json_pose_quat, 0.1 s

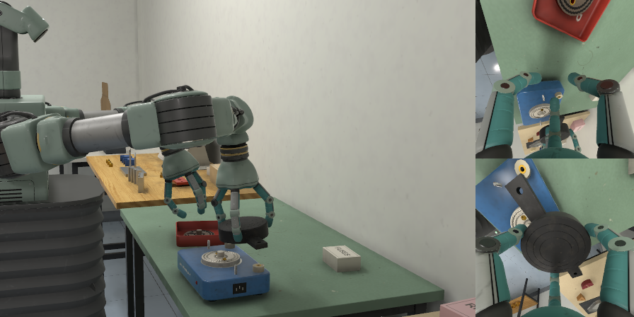R 504 -206 135, 11 -1 -99, 55 -83 7, 100, tips 0 -56 147, 51 30 146, -51 29 147. L 453 26 124, 31 -14 -94, 73 67 14, 50, tips 0 33 146, 29 -17 147, -29 -17 147. Base. Camera 114 -1424 489, 29 94 -16, 96 -30 0
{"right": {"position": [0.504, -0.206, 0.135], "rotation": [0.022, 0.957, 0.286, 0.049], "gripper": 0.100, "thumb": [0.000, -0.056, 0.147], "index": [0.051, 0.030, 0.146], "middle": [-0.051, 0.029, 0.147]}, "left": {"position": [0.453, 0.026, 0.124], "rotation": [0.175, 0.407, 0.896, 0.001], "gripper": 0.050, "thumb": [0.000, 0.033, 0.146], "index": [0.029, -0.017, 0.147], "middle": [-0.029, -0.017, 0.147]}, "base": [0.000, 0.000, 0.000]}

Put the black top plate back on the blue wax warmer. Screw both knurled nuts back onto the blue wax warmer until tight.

{"right": {"position": [0.470, -0.176, 0.118], "rotation": [0.001, 0.958, 0.287, 0.007], "gripper": 0.085, "thumb": [0.001, -0.028, 0.143], "index": [0.012, 0.008, 0.137], "middle": [-0.012, 0.011, 0.139]}, "left": {"index": [0.028, -0.017, 0.147], "middle": [-0.028, -0.016, 0.147]}}
